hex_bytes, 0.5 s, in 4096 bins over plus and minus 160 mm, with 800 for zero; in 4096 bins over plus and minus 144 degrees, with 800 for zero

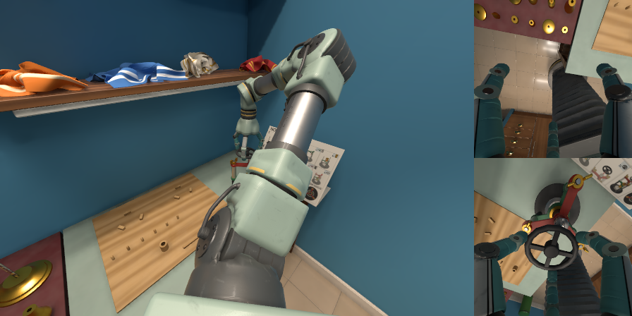R 42 349 604, -1 100 0, 72 0 -69, 84, tips 0 -53 147, 43 23 147, -43 23 147. L -423 309 -19, 0 100 0, 10 0 99, 142, tips 0 82 147, 71 -41 147, -71 -41 147. Base. Head -84 32. Camera 635, 0 53 85, 100 0 0

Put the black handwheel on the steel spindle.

8F980D8A280080080083D800800800800800800800800800802804802800800800000800800800800800800800800800800800800800800
